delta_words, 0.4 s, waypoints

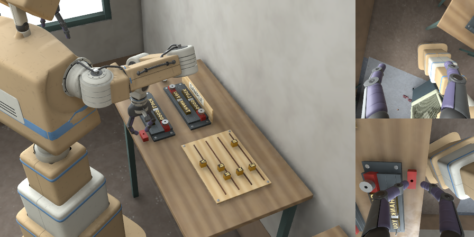R -143 1205 1237, 0 100 0, -92 0 -40, 25, tips 0 -21 146, 0 20 146. L -504 963 1581, 0 100 0, 81 0 -59, 126, tips 0 75 146, 0 -74 147. Base. Camera 1239, 0 68 73, 100 0 0

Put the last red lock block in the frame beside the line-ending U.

R right 4 down 10 away 1 tipaway 0 open 1t500500500i500500500 L right 0 B500500500
